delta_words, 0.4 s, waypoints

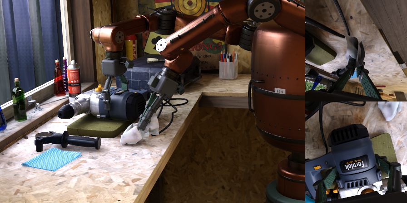R -155 500 1882, 1 100 2, -45 2 -89, 121. L -51 515 1661, -51 84 -20, 36 0 -93, 4. Camera 587, -1 25 97, 100 3 0

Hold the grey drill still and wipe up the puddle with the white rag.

R right 4 up 5 near 5 tipnear 1 close 9 L right 14 up 4 near 81 tipaway 0 close 4
